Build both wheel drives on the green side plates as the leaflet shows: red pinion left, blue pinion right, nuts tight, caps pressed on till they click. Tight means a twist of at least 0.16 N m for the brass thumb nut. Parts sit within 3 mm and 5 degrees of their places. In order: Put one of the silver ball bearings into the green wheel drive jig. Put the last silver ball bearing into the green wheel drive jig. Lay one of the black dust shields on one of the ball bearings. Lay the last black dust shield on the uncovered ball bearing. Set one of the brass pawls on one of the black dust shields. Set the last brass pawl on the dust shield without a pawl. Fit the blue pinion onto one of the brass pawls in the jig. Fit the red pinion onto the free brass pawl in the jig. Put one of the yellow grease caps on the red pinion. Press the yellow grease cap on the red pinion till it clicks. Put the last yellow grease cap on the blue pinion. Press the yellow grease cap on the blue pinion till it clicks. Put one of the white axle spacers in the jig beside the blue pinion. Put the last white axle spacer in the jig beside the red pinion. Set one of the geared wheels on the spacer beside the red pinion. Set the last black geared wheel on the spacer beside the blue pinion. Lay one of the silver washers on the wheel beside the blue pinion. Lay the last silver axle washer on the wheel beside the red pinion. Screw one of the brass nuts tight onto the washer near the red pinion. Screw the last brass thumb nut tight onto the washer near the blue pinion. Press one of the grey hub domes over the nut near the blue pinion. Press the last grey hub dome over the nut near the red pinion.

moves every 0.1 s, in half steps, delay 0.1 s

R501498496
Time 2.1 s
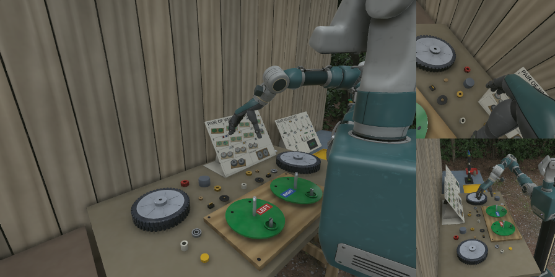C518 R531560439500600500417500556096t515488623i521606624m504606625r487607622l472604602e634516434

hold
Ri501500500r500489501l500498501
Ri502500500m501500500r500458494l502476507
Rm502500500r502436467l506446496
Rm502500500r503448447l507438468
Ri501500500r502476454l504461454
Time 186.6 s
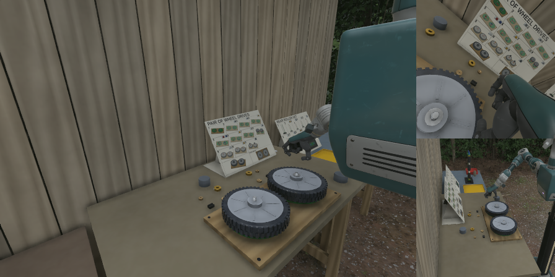C518 R588596458500600500439500579030t516516607i516578608m507544574r490541566l479539560e673509415

B533452501
B532454500
B530457500
B526462500
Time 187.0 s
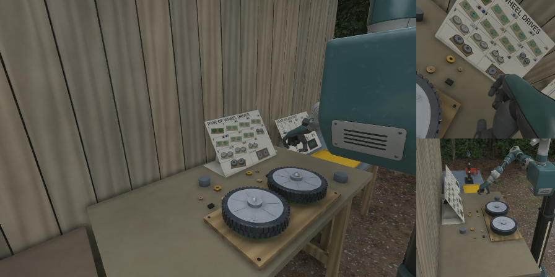C518 R595596480500600500439500579030t516516607i516578608m507544574r490541566l479539560e680509438

B522468500
B517475500
B512483500
hold
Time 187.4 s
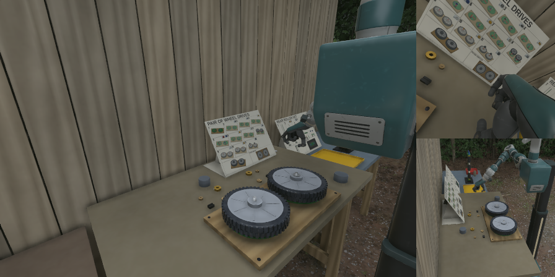C518 R600596495500600500439500579030t516516607i516578608m507544574r490541566l479539560e686509455

hold
hold
hold
hold
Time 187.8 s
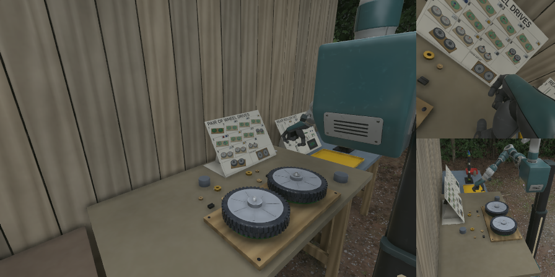C518 R599596495500600500439500579030t516516607i516578608m507544574r490541566l479539560e686509456

hold
hold
hold
hold
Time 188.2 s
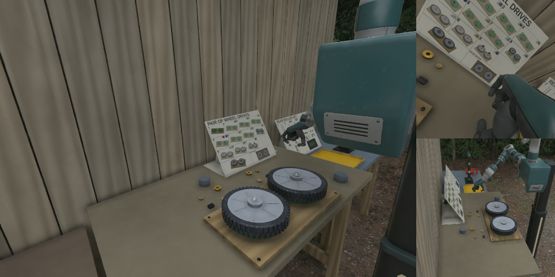C518 R600596495500600500439500579030t516516607i516578608m507544574r490541566l479539560e686509456

R513496512
R526496532
R540498562
R545502585
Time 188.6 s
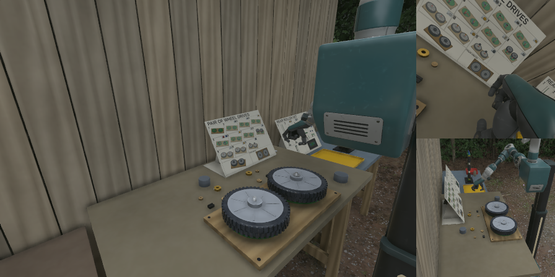C518 R604596501500600500439500579030t516516607i516578608m507544574r490541566l479539560e686507455

R542506603
R532510609
R515516613
R503520613
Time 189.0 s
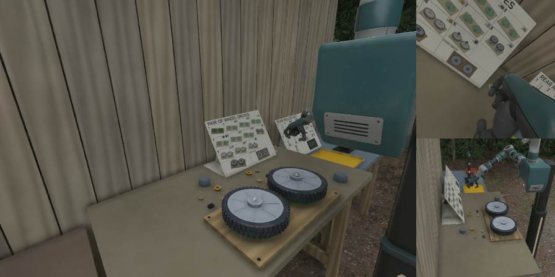C518 R610598520500600499438500579030t516516607i516578608m507544574r490541566l479539560e685510456

R487526611
R475532606
R460542598
R454554589
